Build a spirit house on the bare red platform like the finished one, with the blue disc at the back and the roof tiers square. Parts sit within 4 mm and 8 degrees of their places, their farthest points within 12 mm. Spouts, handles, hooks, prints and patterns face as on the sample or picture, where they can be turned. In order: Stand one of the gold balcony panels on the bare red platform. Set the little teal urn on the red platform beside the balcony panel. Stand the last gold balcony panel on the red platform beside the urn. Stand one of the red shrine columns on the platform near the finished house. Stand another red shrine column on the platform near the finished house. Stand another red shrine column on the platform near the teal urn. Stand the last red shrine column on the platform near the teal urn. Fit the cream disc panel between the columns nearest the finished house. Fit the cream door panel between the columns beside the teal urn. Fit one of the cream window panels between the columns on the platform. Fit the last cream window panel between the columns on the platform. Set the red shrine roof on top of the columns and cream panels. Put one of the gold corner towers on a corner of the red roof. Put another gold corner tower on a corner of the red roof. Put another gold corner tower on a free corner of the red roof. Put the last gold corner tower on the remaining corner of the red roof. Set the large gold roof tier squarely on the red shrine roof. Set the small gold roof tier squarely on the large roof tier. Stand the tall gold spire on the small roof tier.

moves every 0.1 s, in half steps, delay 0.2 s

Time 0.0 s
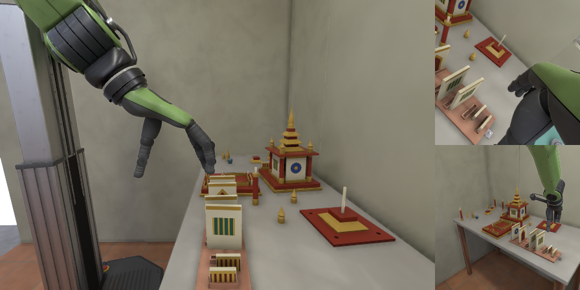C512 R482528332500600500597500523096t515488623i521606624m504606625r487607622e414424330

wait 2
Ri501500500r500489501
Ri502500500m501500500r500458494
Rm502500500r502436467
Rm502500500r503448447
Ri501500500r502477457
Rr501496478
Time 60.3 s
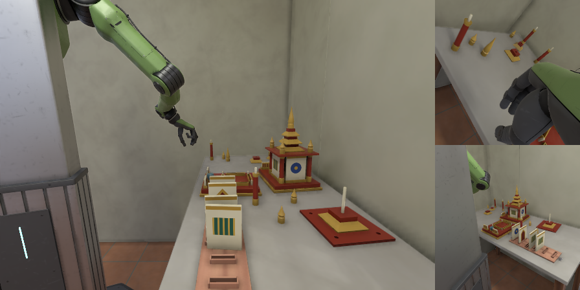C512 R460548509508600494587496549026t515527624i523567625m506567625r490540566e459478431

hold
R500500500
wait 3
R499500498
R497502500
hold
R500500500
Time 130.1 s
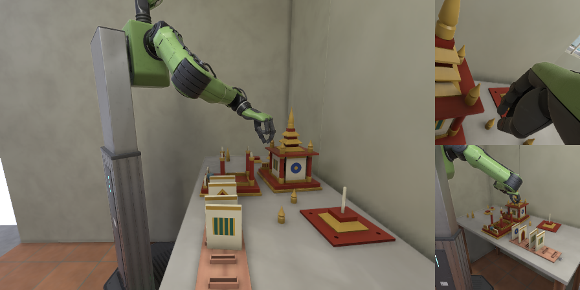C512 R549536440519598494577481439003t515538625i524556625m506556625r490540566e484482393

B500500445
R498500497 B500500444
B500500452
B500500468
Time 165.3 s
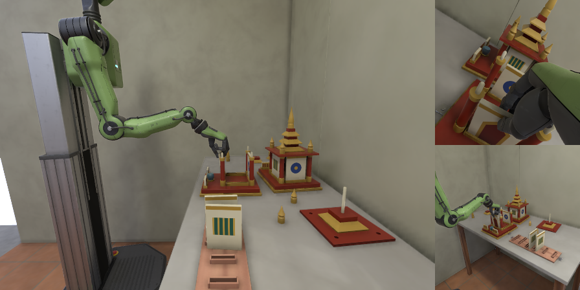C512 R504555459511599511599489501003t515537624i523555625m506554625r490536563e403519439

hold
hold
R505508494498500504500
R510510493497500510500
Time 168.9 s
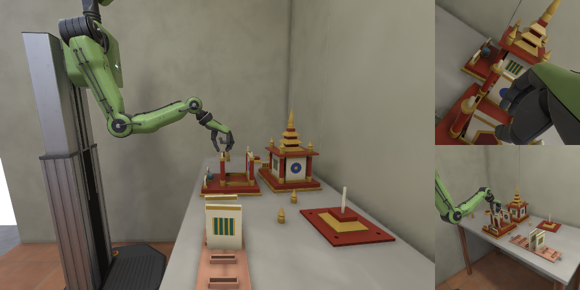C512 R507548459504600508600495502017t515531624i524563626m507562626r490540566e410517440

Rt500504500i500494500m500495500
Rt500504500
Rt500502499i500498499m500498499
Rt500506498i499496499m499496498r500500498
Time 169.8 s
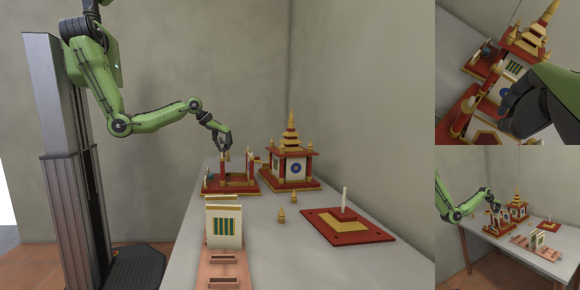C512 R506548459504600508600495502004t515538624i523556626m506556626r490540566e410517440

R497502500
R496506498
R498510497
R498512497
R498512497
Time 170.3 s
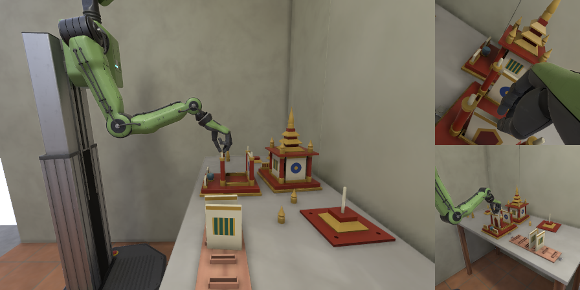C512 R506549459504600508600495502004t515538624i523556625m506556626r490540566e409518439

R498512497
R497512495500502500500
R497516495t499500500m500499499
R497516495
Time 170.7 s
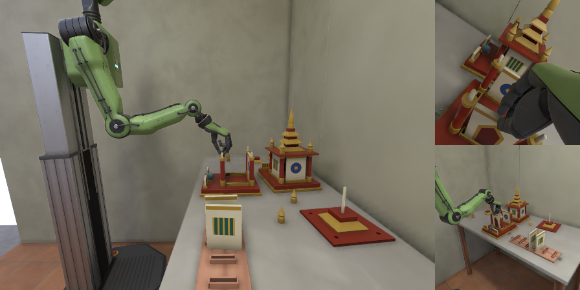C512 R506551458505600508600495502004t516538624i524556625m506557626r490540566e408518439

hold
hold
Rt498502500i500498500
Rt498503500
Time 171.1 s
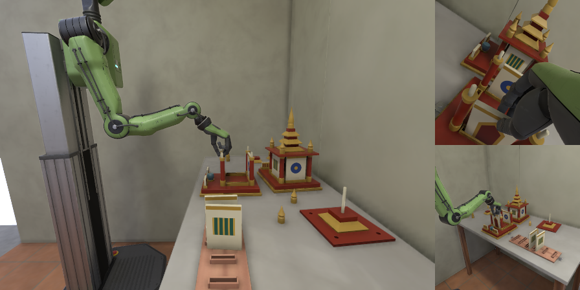C512 R505552458505600508600495501006t515536625i524557626m506556625r490540566e408518438

Ri500498499
R499506498i500498499
R499508498t499504499
Ri500497499
Ri499497499m500499500
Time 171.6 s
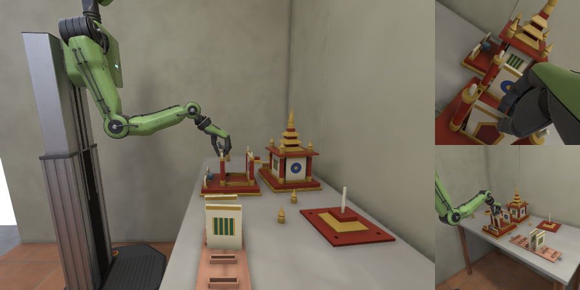C512 R505553458505600508600495501006t515536625i524557626m506556625r490540566e407518438

Rt499504498
Rm500498500
R499506498t499505498
R499508498i499497499
R499508498
Rt500505498
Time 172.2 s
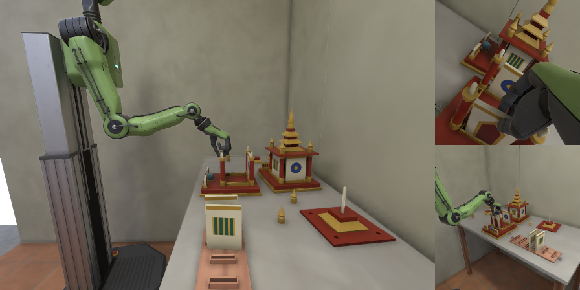C512 R505553457505600508600495501005t515537624i524556625m507556626r490540566e407518438

Ri499496499m499498499
Rt500506498
R499506498
R500500500t500503499i500497499
R503490500t500505499m500497499r500500499
R506482501t501507498i499496498m500496498r500500497
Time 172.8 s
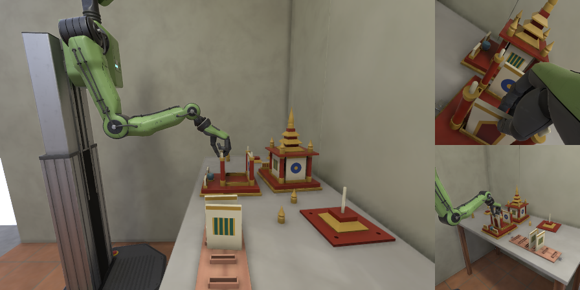C512 R505553457505600508600495501005t515537624i523556626m506556625r490540566e407518438

R508476501t501508498
R504478502i499496499r500500497
R501488502r500500497
hold
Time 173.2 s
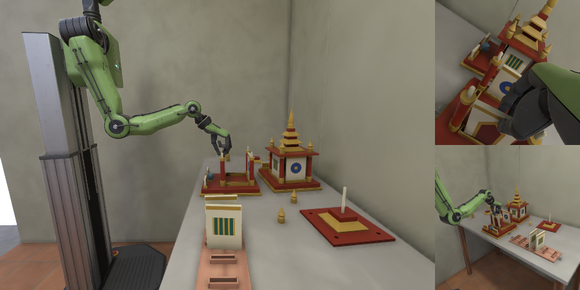C512 R506550458505600508600495501005t515536624i523556625m506556625r490540563e409518439

Rr500500497
Rt501506498i500497499m500497499
R500498500r500501498
R499498496t501505499m500498499
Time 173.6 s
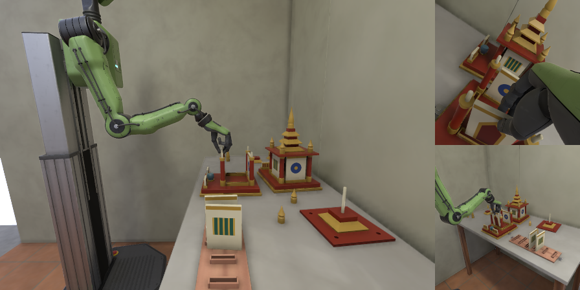C512 R506549458505600508600495501005t515537624i524556626m506556625r490540560e409518439

R500498493r500501500
R500500493500500500500i499498499
R500500493500500500500t501504499r500500501
R498500494r500500502
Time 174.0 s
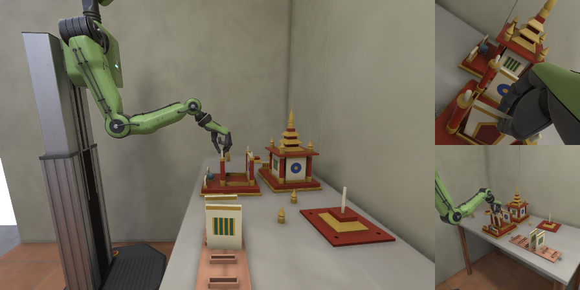C512 R506549457505600507600495501005t515536625i524556626m506556625r490541559e409518438

R499500496500500500500t500503499m500498499
Rr500500502
R500500500
R498500504t501505498
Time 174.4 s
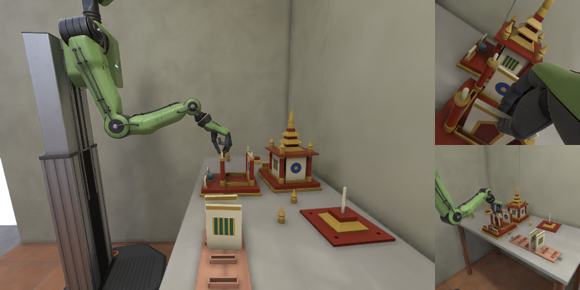C512 R506549456505600507600495500006t515536625i524556625m506556625r490541561e409518437

R496500508
R496500508t501506498m500497499r500500499
Rt501508498i500497499m500496498r500500498
R500498503500500500500t501509497i499495498m500495498r500500497
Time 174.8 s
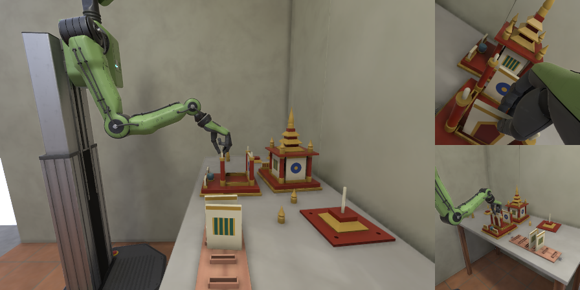C512 R505549457505600508600495501005t515536624i524556625m506556625r490541561e408518438

hold
Rr500501497
Ri499496499
R497502500500502497500
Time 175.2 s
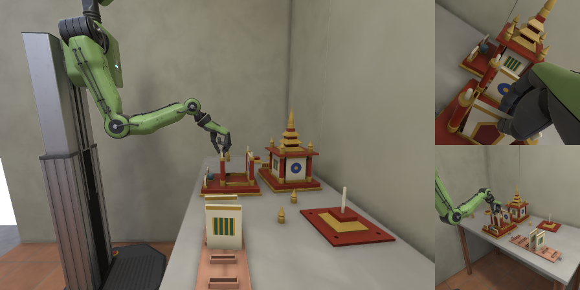C512 R505549457505600508600495501004t515537624i523556625m507556625r490541559e408518438

R494504499504502492500
R492504499505504489500r500501499
R492504499505504489500
R493504497504504492500
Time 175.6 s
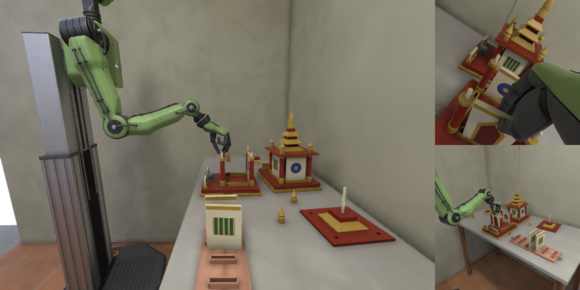C512 R504550457510599510600490499004t515537624i523556626m507556625r490543557e405519437

hold
R500500500500500500500
Rt501508498m499496498
hold
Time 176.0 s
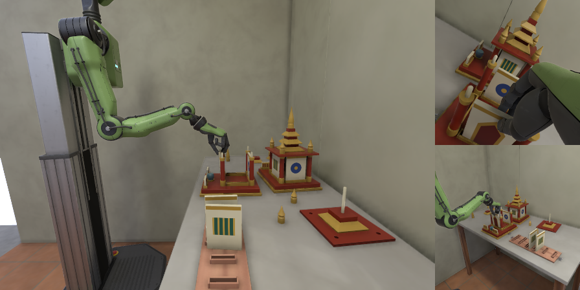C512 R504550457513598512599487497004t515537624i523556626m507556625r490543556e402519437

Rr499499503
hold
Rr500499502
Rr500498502
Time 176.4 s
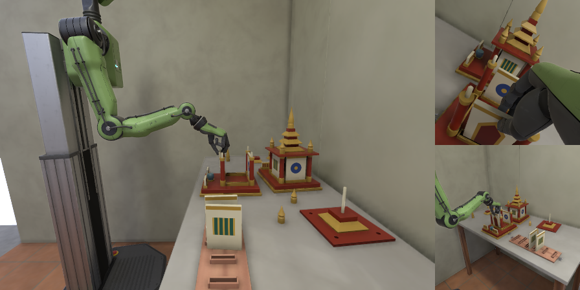C512 R504550457513598511599487498004t515537624i523556626m506555625r490543557e402519437

hold
Rr500498501
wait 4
R499502498
R500502497
R501502494
R503500493
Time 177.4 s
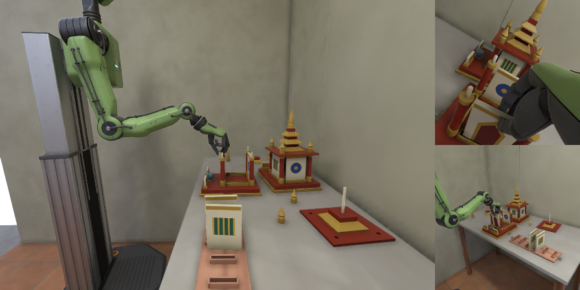C512 R504550457513599511599487498004t515537624i523556626m506555625r490540560e402519437

R501500494500500500500
R502498499500500500500
R500498503
R500498507
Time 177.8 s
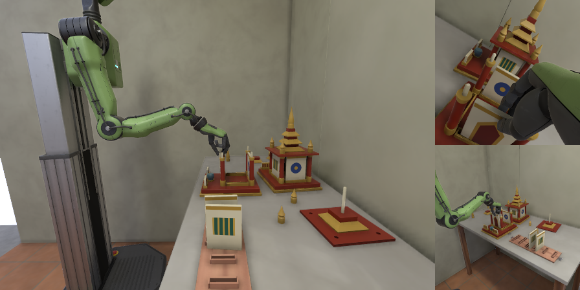C512 R504551455513599511599487497004t515537624i523556626m506556625r490540560e403519436

hold
R500500503
R498500501500500500500
hold
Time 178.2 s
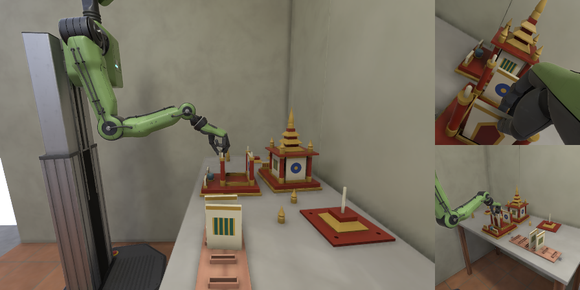C512 R504550456513599511599487497004t515537624i523556626m506555625r490540560e403519437

hold
R494502502501498494500
R488504504502498489500
R490504503501498492500
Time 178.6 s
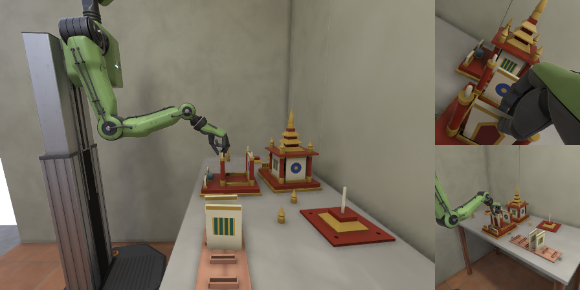C512 R504551457515598511599486498004t515537624i523556626m506555625r490540560e401520437

R496504501
R501504502
R501506502
R501504502502500499500
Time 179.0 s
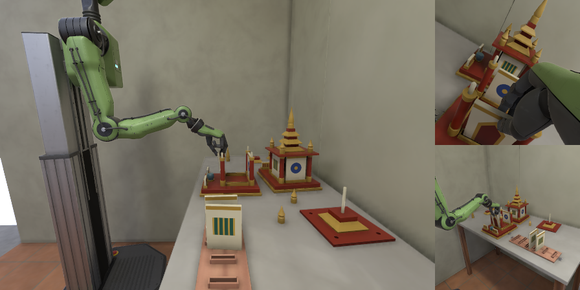C512 R502552457518598512598482499004t515537624i523556626m506555625r490540560e398520436

R500502503
R498500504
R500500503
hold
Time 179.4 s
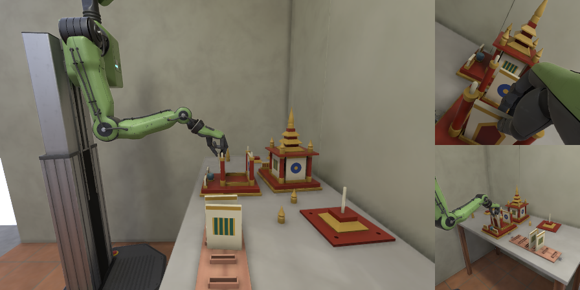C512 R502552458519597513598481498004t515537624i523556626m506555625r490540560e398520437

R501500502
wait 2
R500486500
R500470500
R500452500
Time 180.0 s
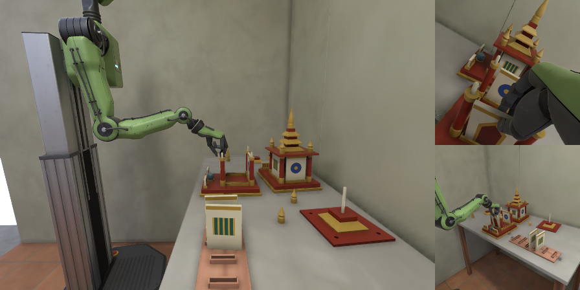C512 R503552458518597513598482498004t515537624i523556626m506555625r490540560e398520437

R500440500
R500424500
R501414502
R501412502
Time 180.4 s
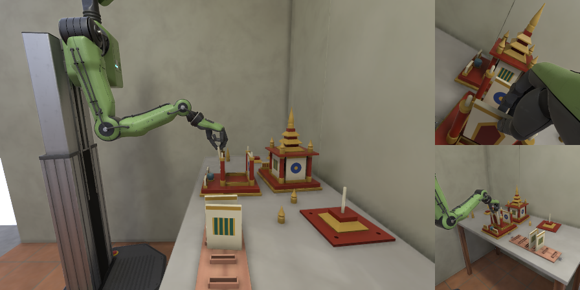C512 R503538458519597513598481498004t515537624i523556626m506555625r490540560e401520437

R499414498500502500500
R493420493500504500500
R481436487503508500500
R461480474506512498500
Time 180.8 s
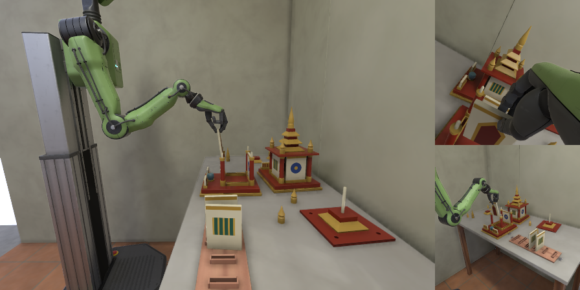C512 R502522457519597512598481497004t515537624i523556626m506555625r490540560e409518437

R446520462508516497500
R442534463508514497500
R449530470508512497500
R462524481505508497500
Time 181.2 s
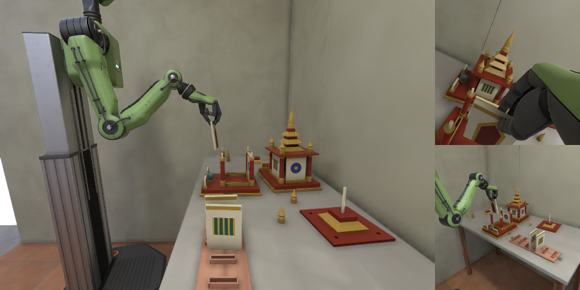C512 R493519451522596515597480487004t515537624i523556626m506555625r490540560e398520429

R473518490503504498500
R487510495
R496502498
hold
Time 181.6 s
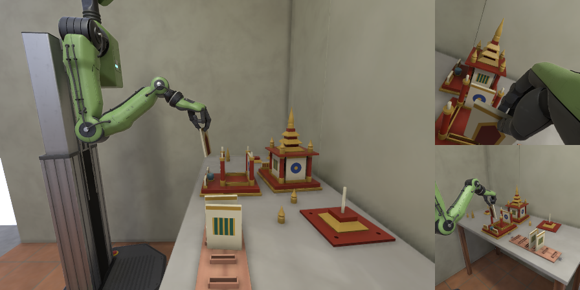C512 R486524448525595517596479481004t515537624i523556626m506555625r490540560e389520424

hold
R500496500
R500482500e500484500
R500466500e499466498
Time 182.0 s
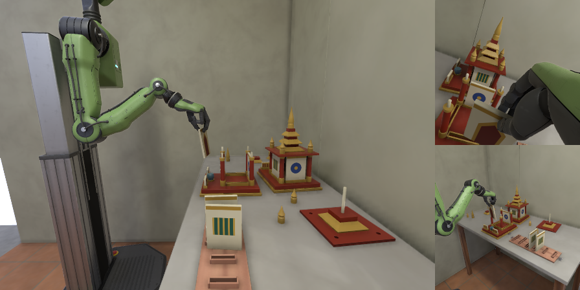C512 R486524447525595517596479481004t515537624i523556626m506555625r490540560e389520424

R498454501e500456500
R498448501e504456499
R500448500e504458499
R500456500e502458499
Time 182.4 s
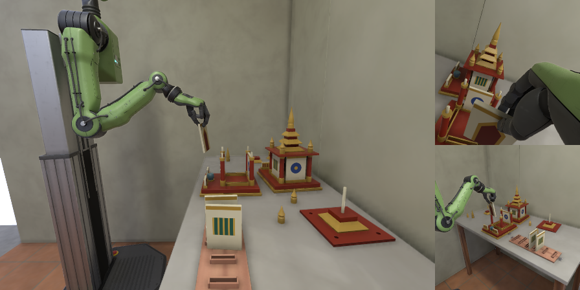C512 R485516447525595517596479481004t515537624i523556626m506555625r490540560e389512424

R500466500e494458499
R500480500e492466499
hold
hold
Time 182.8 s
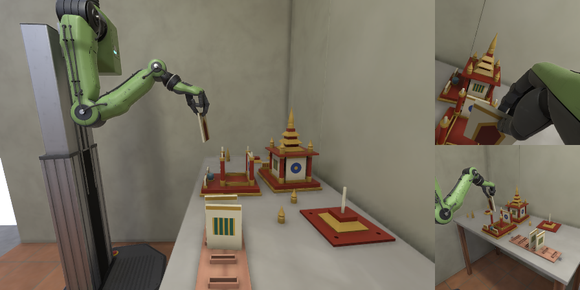C512 R486507447525595517596479481004t515537624i523556626m506555625r490540560e389503424

hold
hold
hold
B504500502
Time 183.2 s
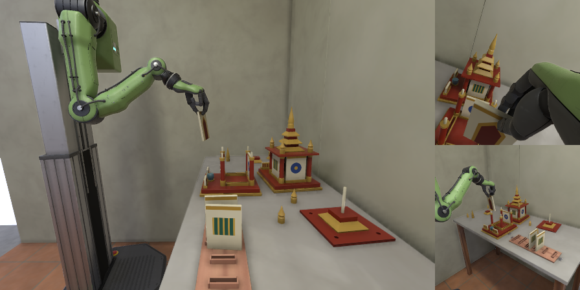C512 R486507447525595517596479481004t515537624i523556626m506555625r490540560e389503424

B516500510
B532501521
B544501529
R516506506 B551501532
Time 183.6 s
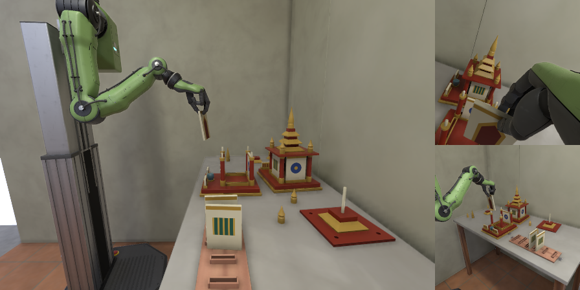C512 R489506451525595518596478483004t515537624i523556626m506555625r490540560e397503426

B551501532
B543501529
B530501521
R489494498502500499500 B514500510
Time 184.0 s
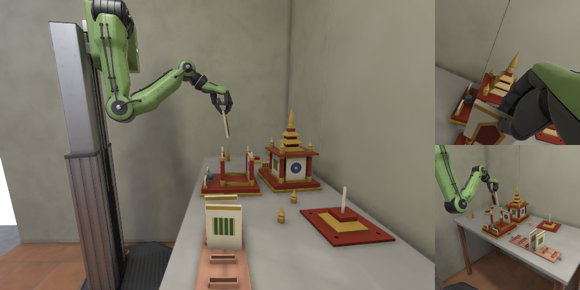C512 R515507469522596520598479493004t515537624i523556626m506555625r490540560e423503434

R489494495
hold
hold
R501500502500500500500
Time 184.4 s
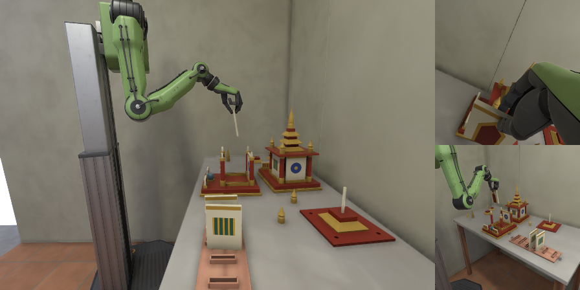C512 R519507473522595521598479495004t515537624i523556626m506555625r490540560e427503436

R505502504
hold
hold
hold
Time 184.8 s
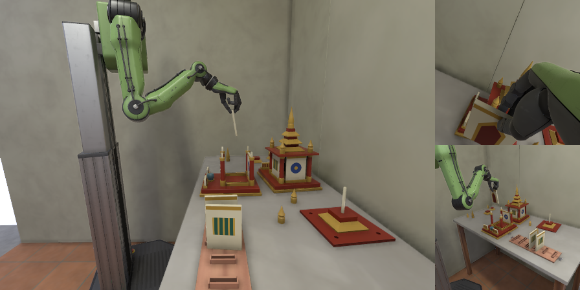C512 R520507474522595521598479495004t515537624i523556626m506555625r490540560e427503436

R491504487500502500500
R483510476498504501500
R472514464496504501500
R460516455496504501500
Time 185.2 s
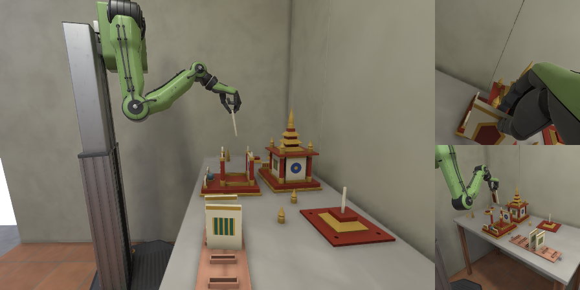C512 R518508472522595520598479494004t515537624i523556626m506555625r490540560e425502432

R448520448496504501500
R444524449495502503500
R452536461497498502500
R466546473498496501500
